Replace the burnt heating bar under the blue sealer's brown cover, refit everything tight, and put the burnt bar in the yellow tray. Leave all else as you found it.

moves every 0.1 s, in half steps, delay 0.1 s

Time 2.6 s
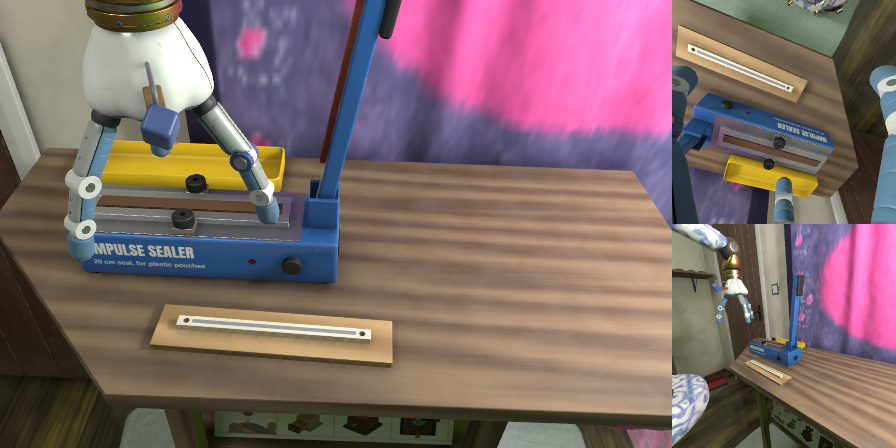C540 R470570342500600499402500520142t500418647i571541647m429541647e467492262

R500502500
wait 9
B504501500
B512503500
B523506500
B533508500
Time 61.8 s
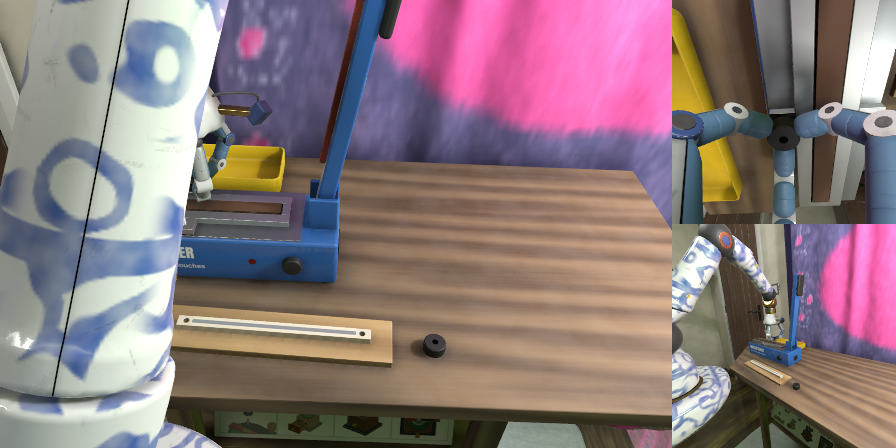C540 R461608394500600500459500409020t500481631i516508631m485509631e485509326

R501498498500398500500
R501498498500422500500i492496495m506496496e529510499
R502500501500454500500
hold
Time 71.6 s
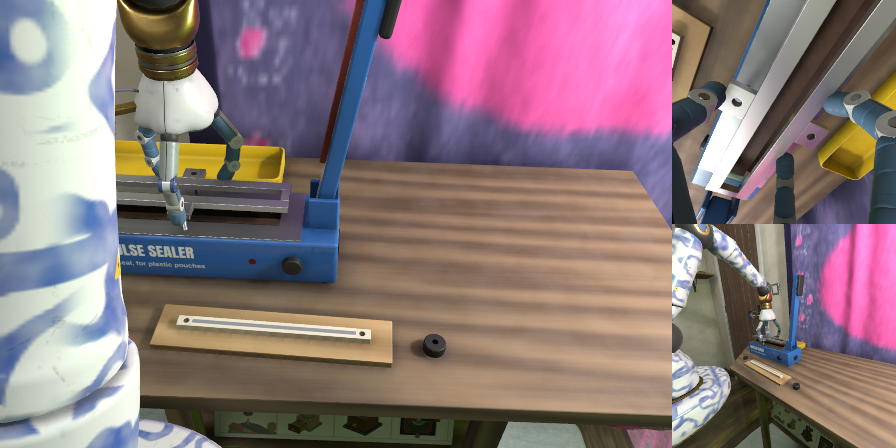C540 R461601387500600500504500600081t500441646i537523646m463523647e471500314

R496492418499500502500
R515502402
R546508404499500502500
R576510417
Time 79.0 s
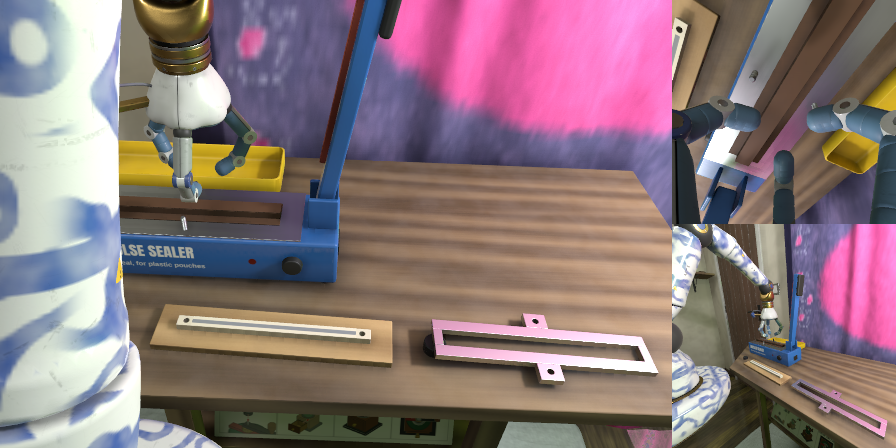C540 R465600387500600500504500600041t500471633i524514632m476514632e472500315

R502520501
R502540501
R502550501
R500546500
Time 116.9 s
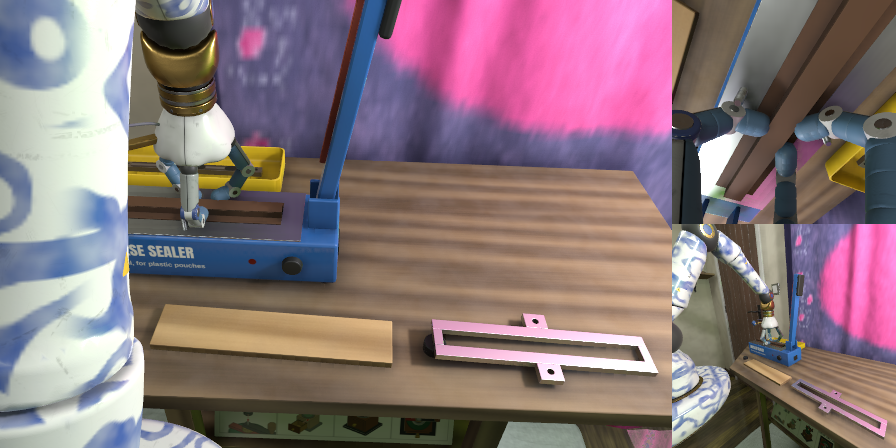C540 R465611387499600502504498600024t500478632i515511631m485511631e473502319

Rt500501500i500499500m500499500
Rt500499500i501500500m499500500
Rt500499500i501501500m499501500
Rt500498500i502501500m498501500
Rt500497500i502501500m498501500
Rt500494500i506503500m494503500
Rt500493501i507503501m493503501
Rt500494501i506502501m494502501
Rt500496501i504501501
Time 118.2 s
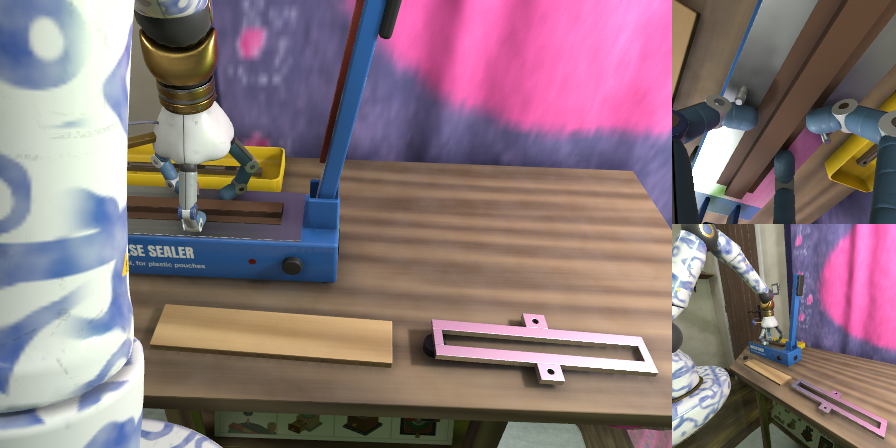C540 R465608387499600503504498600042t500469633i524514632m476514633e472501316

R513482417499500502500t500489513i512506513m486508514
R532496400t500486511i515509511m485509511
R549504403t500484506i515509506m485509505
R568510415497500501500t500484501i516509502m486508501
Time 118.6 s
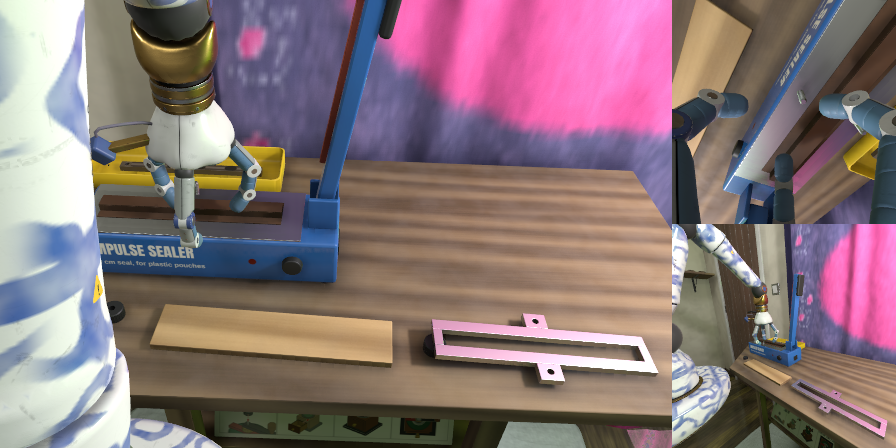C540 R468603373499600503504497600071t500457645i537522644m462522645e471496304

R581512425t500485500i511505500m487507500
R592514441497500501500t500490500i508504500
R597514451
R605514461497500501500t500498500
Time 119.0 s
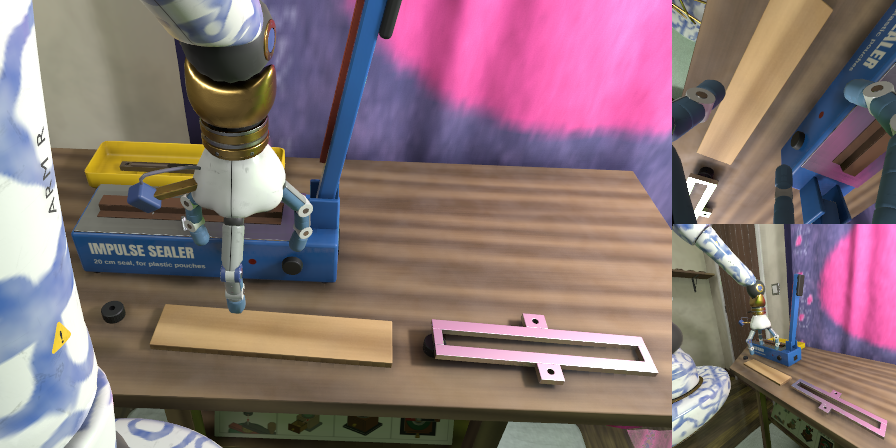C540 R486605356497600502504498600110t500437647i555532647m446531646e472493293

R606514471m499501500
R610514477
R609512482498500499500
R612512486
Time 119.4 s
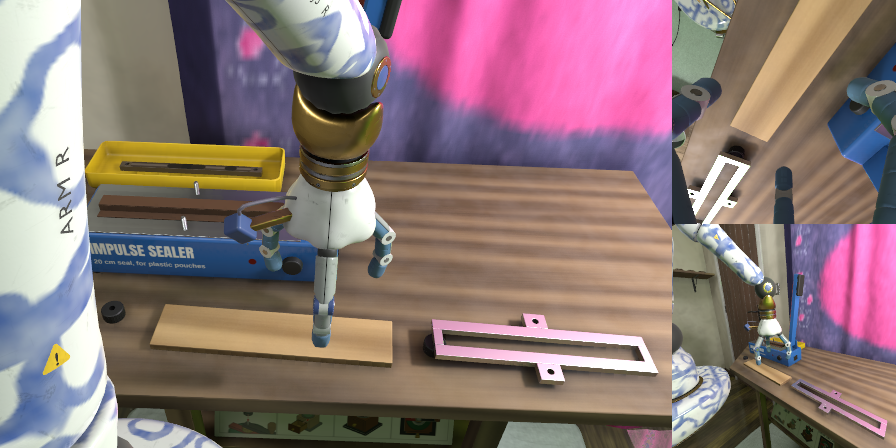C540 R508608350496600501504499600112t500436647i555532647m445532646e479494296

R611514490499500502500
R610514492
R611512495
R611512497
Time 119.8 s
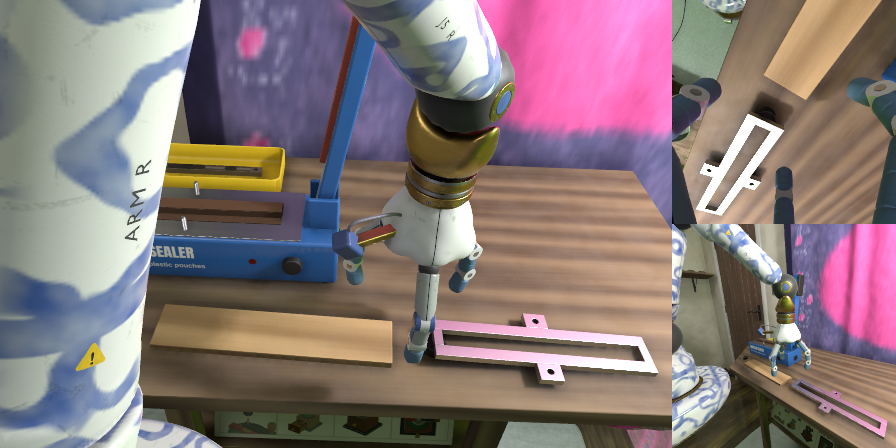C540 R531610348494600501504499600112t500436647i555532647m445532646e490499302

R611512502
R610514504498500499500e567536520
R604512502
R588510502
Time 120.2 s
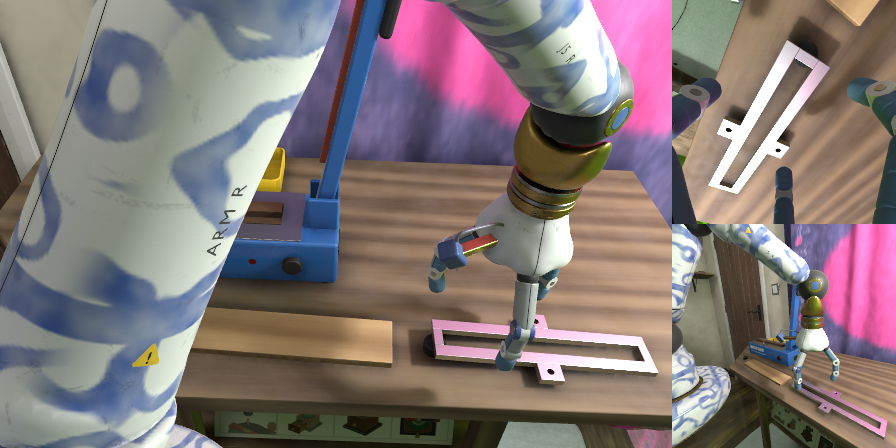C540 R554612348494600500504500600112t500436647i555532647m445532646e505507307

R563508503
R534506502
R512504503
hold
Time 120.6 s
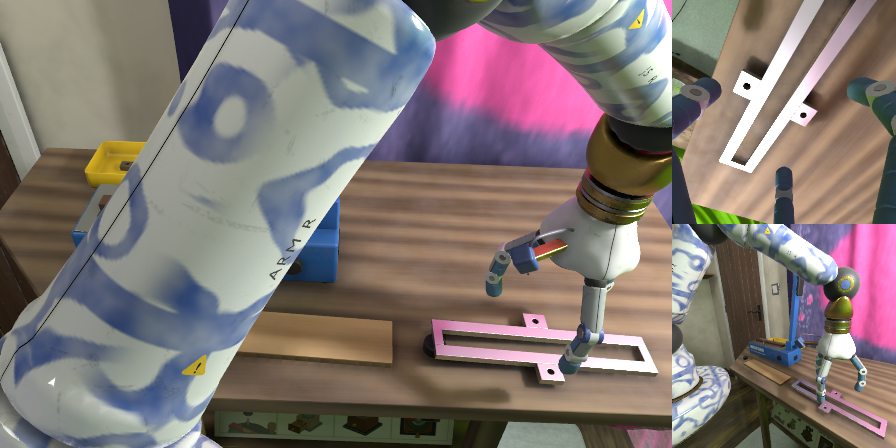C540 R565613349494600500504500600112t500436647i555532647m445532646e510511309

R499502502500500500500
hold
hold
R500520500
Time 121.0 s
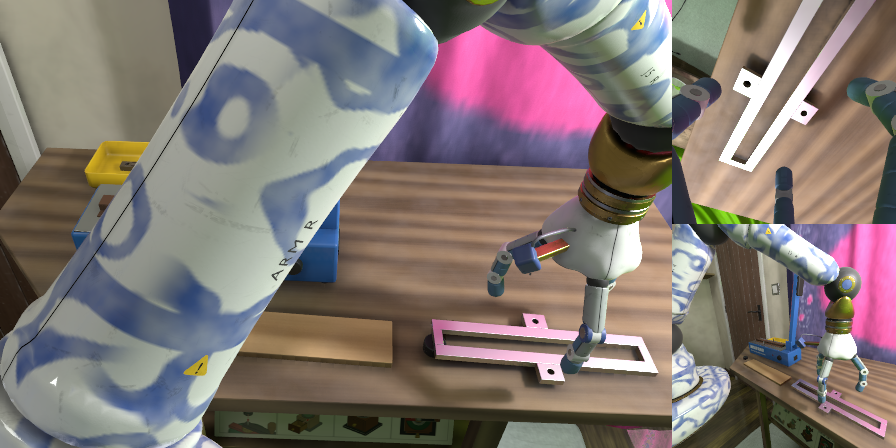C540 R565613349494600500504500600112t500436647i555532647m445532646e510511309

R500540500
R499550497
R498546499
R498536499
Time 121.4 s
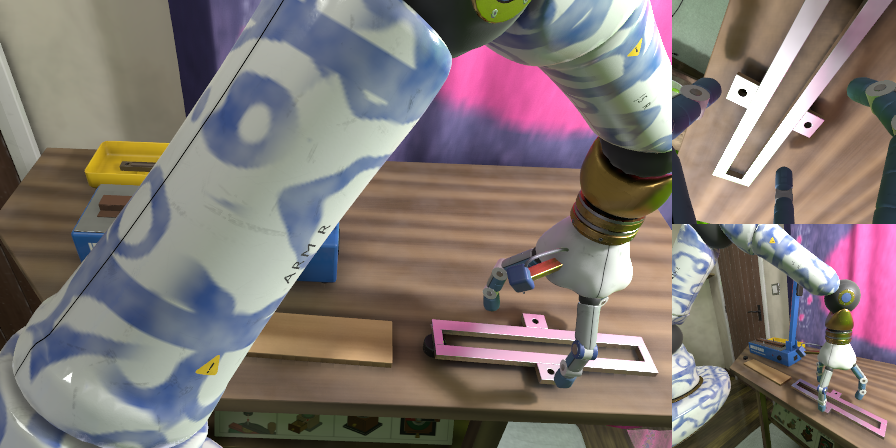C540 R565622349494600500504500600112t500436647i555532647m445532646e513513311

R502526501
hold
R500506500
hold
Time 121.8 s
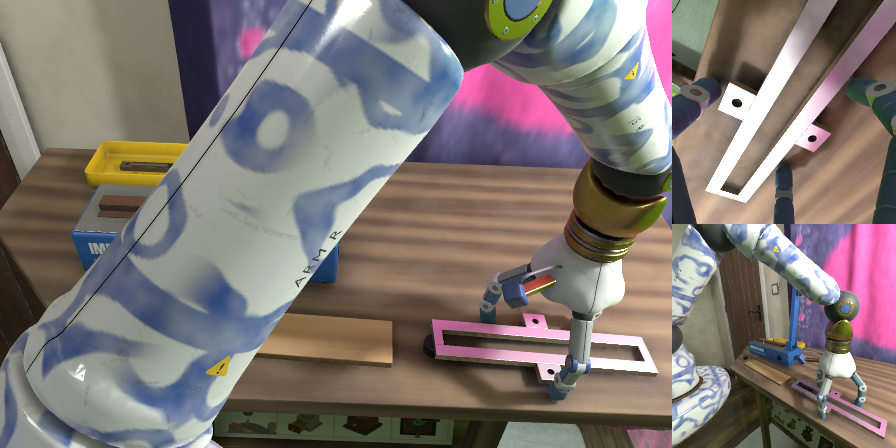C540 R565625349494600500504500600112t500436647i555532647m445532646e514515312

Rt500506500i495497500m505497500
Rt500512500i490494500m510494500
Rt500511500i489494500m511494500
Rt500496500i489494500m511494500
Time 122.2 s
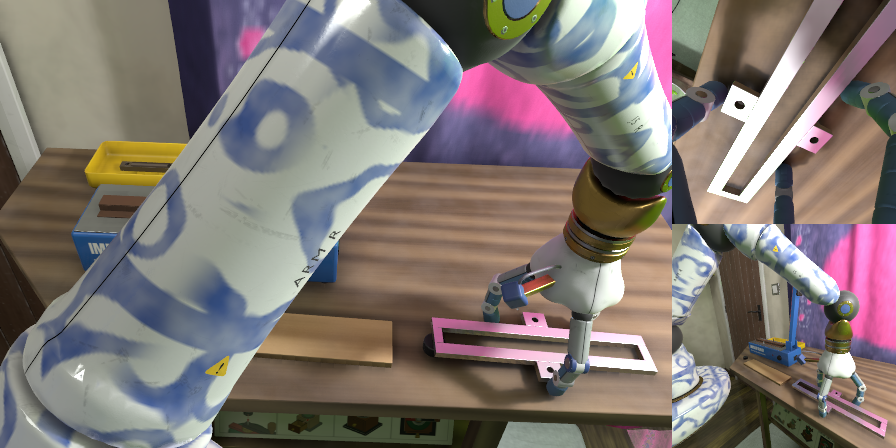C540 R565625349494600500504500600095t500444647i548528646m452528646e514515312

Rt500498500i497497500m503497500
Rt500506500i494495500m506495500
Rt500512500i488493499m512493499
Ri488493499m512493499
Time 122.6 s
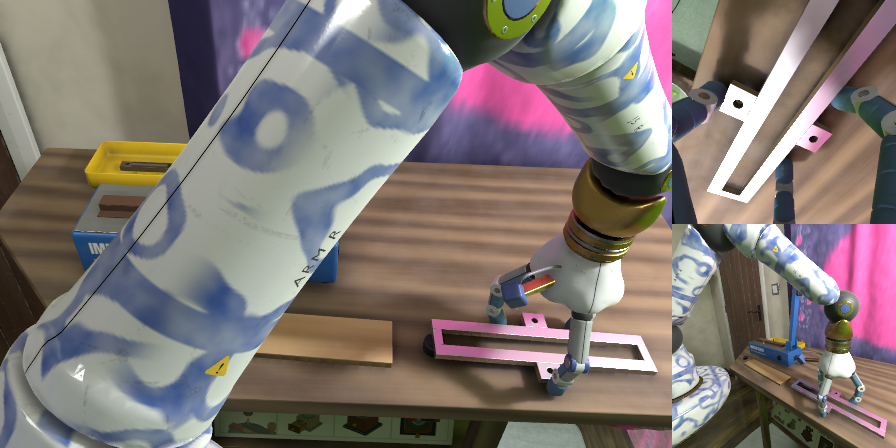C540 R565625349494600500504500600087t500442647i541525647m459525646e514515312

Rt500518498i485489497m515489497
Rt500520498i488488497m512488497
Rt500519498i491488497m509488497
Ri492487498m508487498
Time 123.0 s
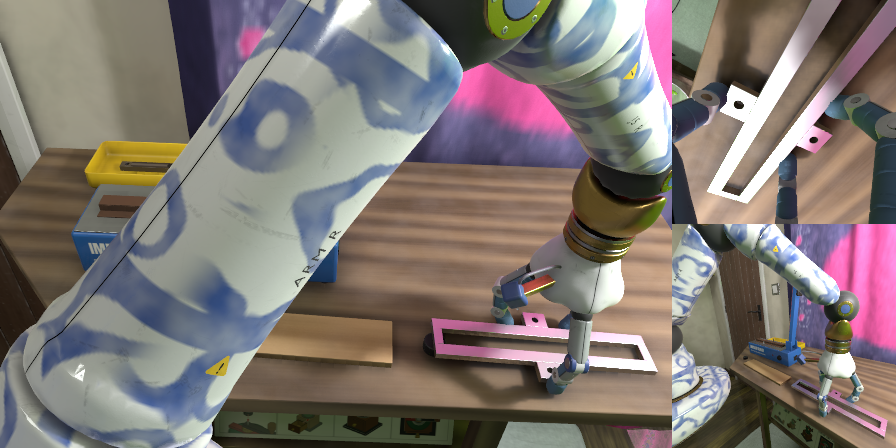C540 R565625349494600500504500600079t500443646i535524646m465524646e514515312

hold
Ri493486498m507487498
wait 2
Ri494486498m506486498
R500496500i489490497m511490497
R500488500
R500480500
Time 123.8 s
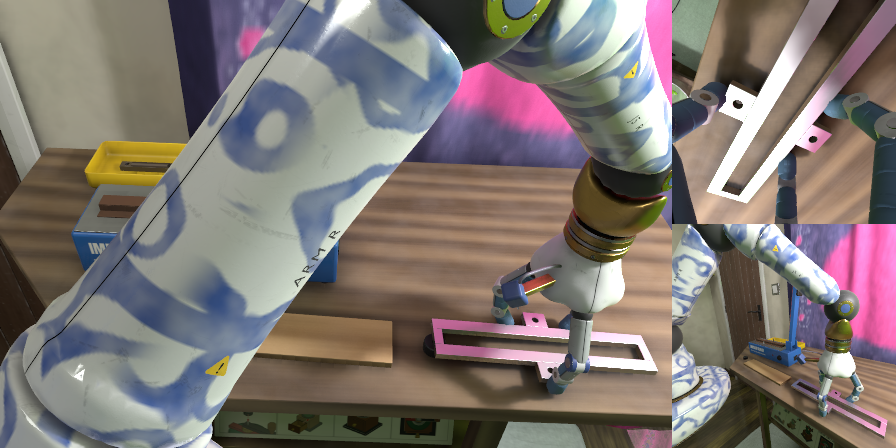C540 R565624349494600500504500600077t500443646i534525646m467524646e514514311

R500474500i491488498m507490498
R500476500
hold
R500498500
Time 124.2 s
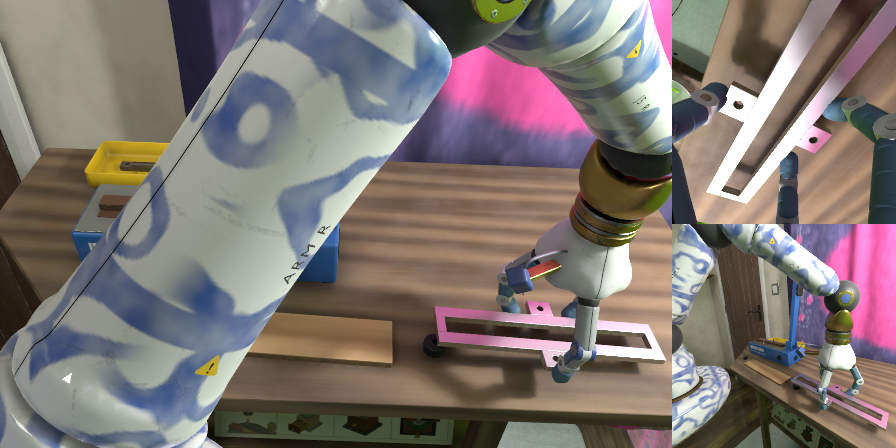C540 R565619349494600500504500600076t500443646i533525646m468525646e512513310

Ri493487497m506488498
hold
R484498500
R461494499
R431488502501500498500i494487498m506488498
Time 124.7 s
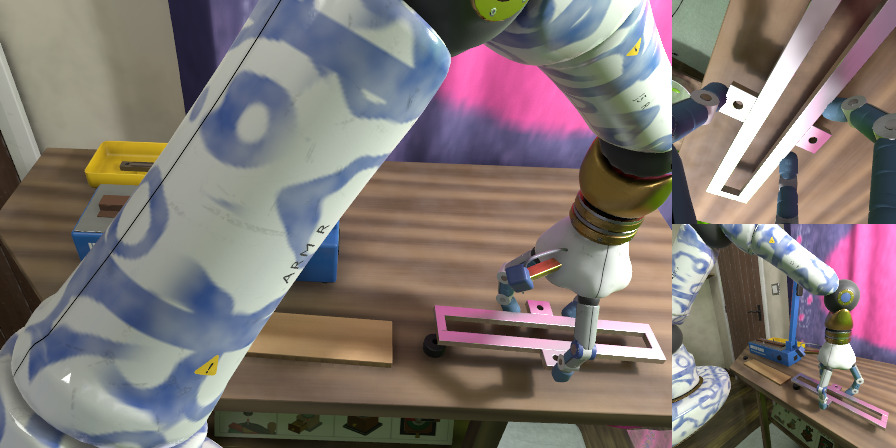C540 R563619349494600500504500600076t500443646i532525646m467524646e510511310

R407484502
R393482503
R390482504498500499500
R389482505i495486497
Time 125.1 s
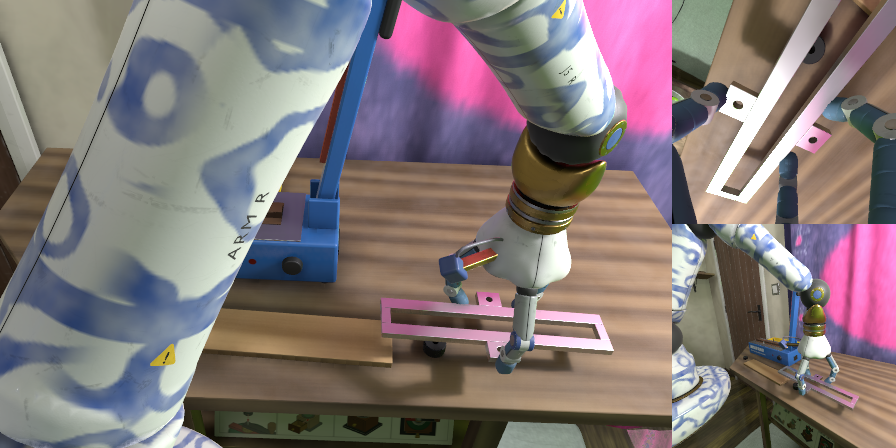C540 R544616349496600501504499600076t500443646i533525646m467524646e496502306

R389482505
R390482508500500500500
R389480510m505487498
R390480513
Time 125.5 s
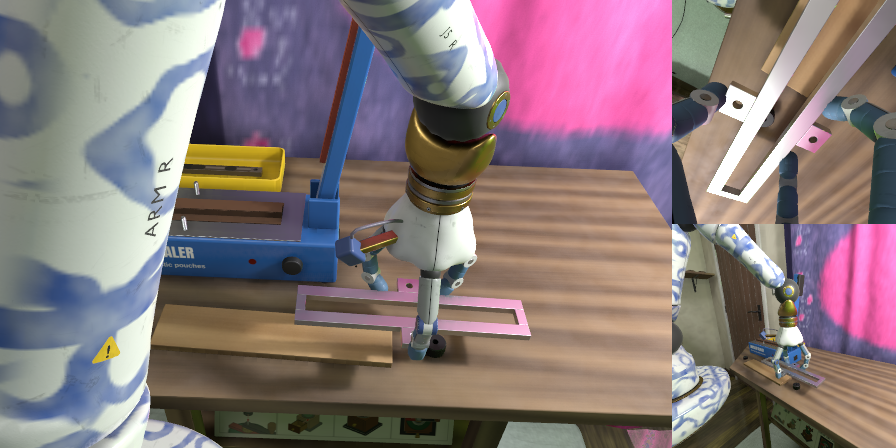C540 R521611351497600500504500600076t500443646i533524646m468524646e483496300

R391482514i491490498m508490498
R392482516500500500500
R391482518
R390482523
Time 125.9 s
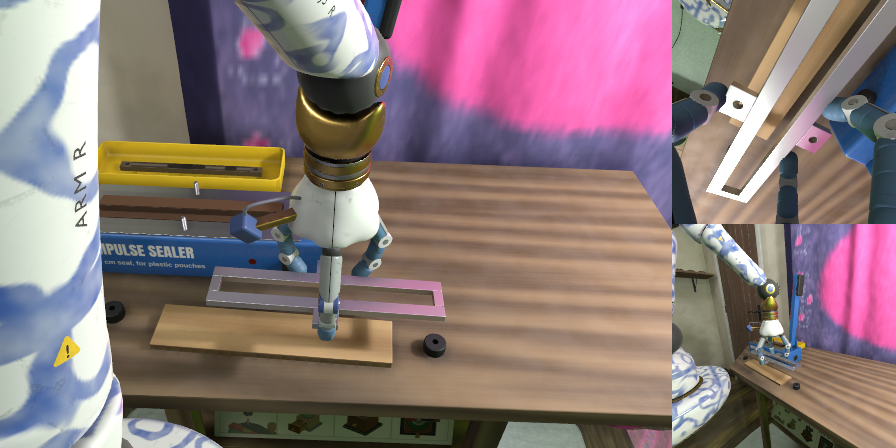C540 R498607353498600500504500600076t500443646i532525646m468524646e474493294

R393480526
R396480533499500502500
R396482540500500500500
R402486553
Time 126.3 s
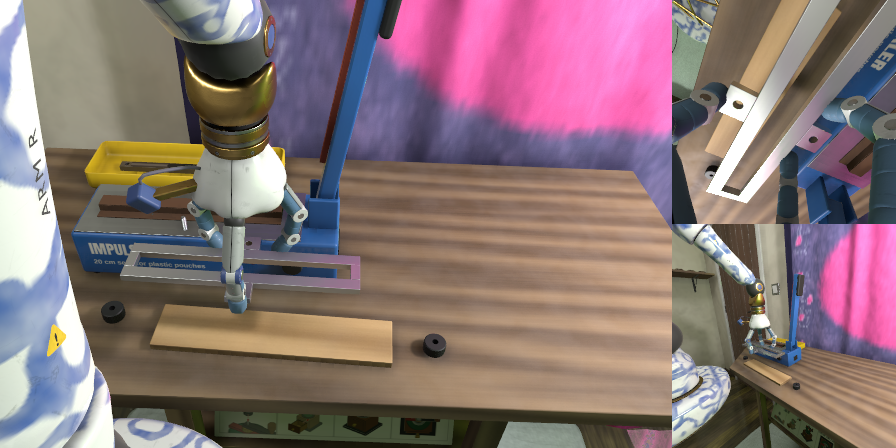C540 R476603359499600500504500600076t500443646i532525646m468524646e469493294

R413488567i493489498
R436490583500500500500
R467492597
R491500595
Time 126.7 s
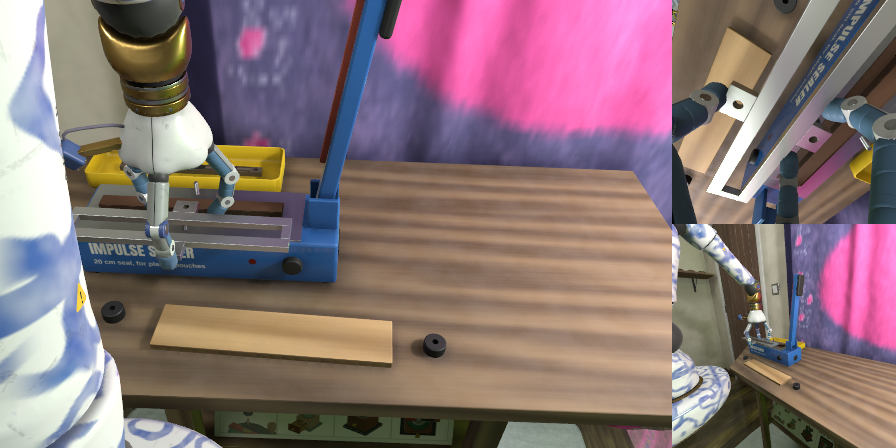C540 R460600374500600500504500600076t500443646i532524646m468524646e469497307

R508508575
R511510547i494488498m507489498
R508506521
hold
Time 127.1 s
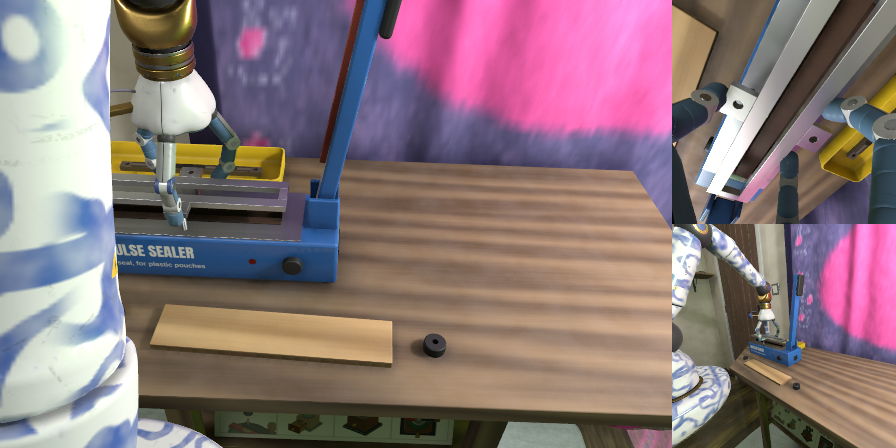C540 R461601387500600499504501600076t500443646i532524646m468524646e471501316

hold
R500508500501500498500
R500514500
R500516500
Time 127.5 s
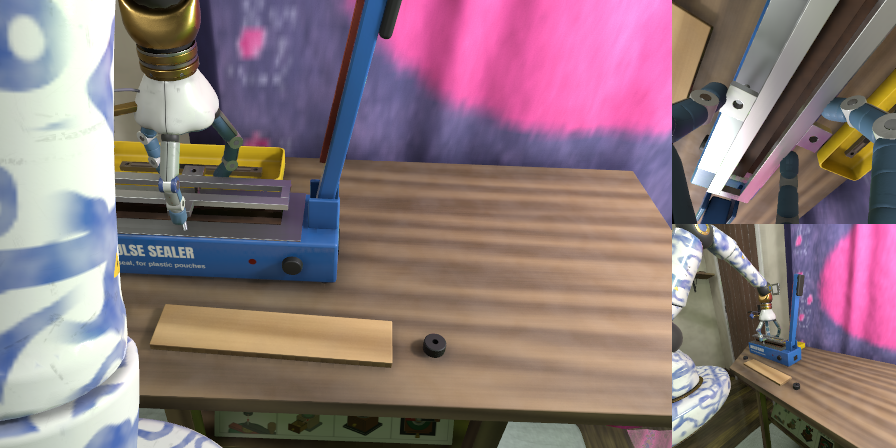C540 R461602387500600500504500600076t500443646i532524646m469524646e471501316

R501514498
R501510498
hold
Ri494487498m506488498
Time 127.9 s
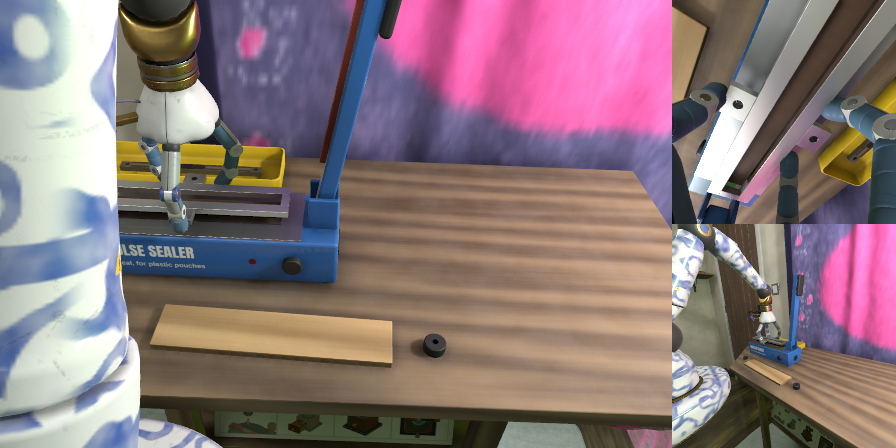C540 R461605387501600500504500600076t500443646i532524646m469524646e471501317

hold
R500502500
R500506500
R500512500
R500516500
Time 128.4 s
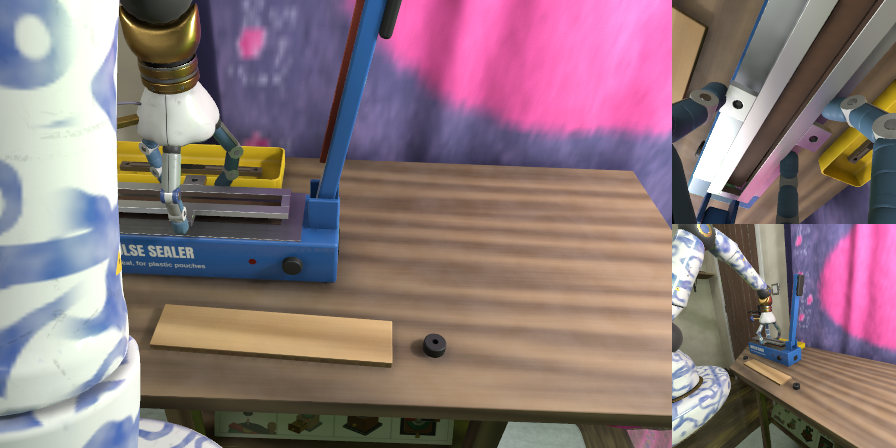C540 R461606387501600500504500600076t500443646i533524646m469524646e471501318

R501516498
hold
hold
hold
R500494500
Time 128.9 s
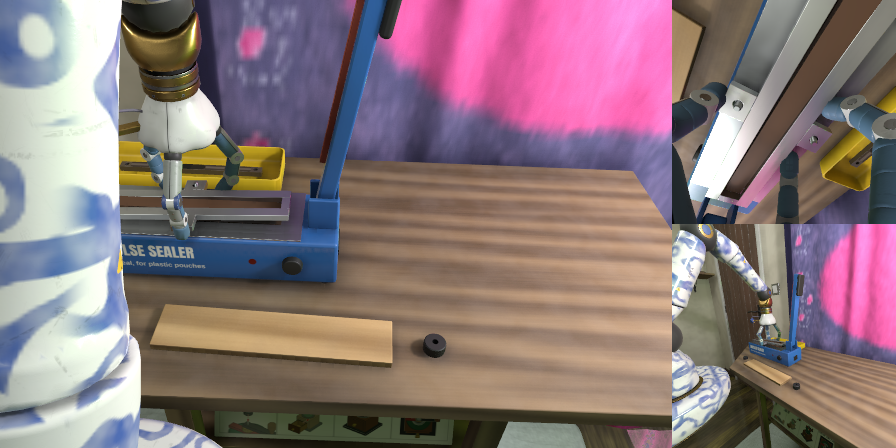C540 R461607387501600500504500600075t500443646i533524646m469524645e471502318

R500484500
R500476500i494487497m505487498
R501476498
R500484500
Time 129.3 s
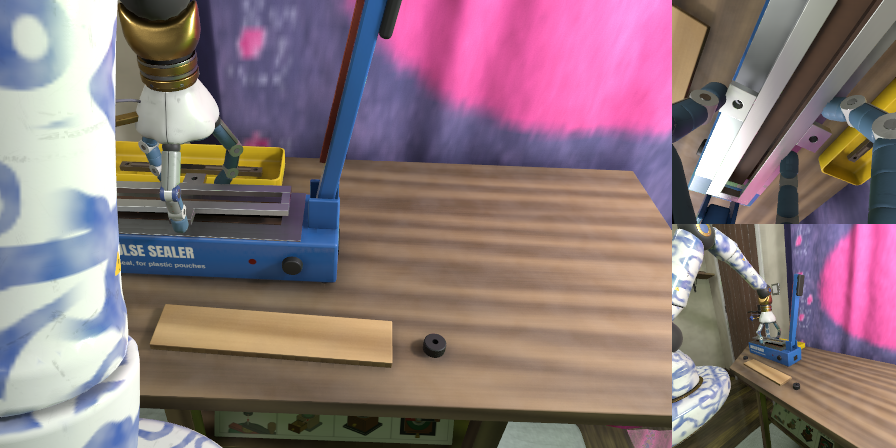C540 R461603387501600500504500600075t500443646i532524646m469524646e471501316

hold
hold
hold
R502504501499500502500
R503506502498500503500
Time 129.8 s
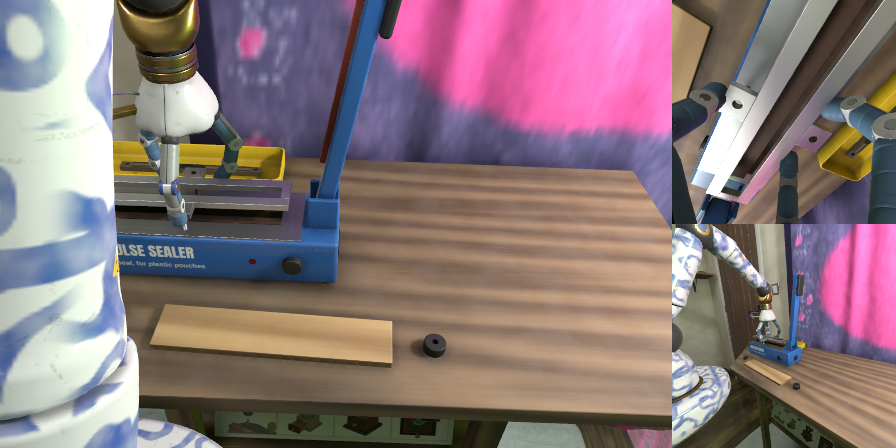C540 R461602387500600500504500600075t500443646i532524646m469524646e471501316

hold
hold
hold
R500508500
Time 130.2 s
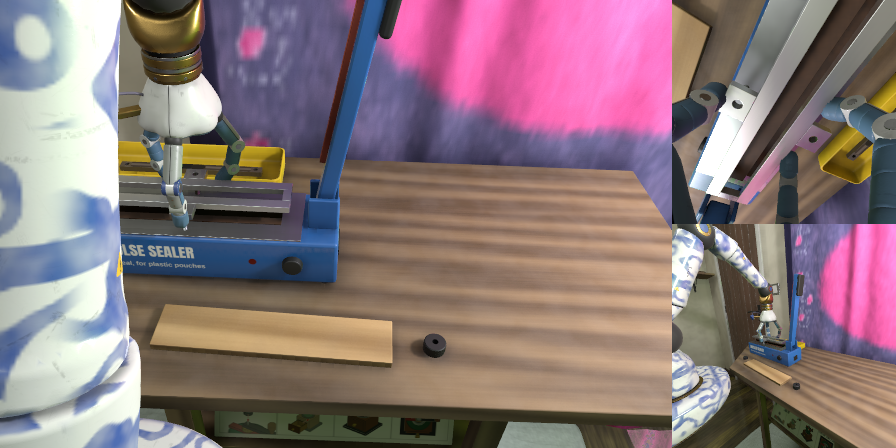C540 R462603387499600499504501600075t500443646i532524646m469524646e471501317

R500514500
R500512500
hold
hold
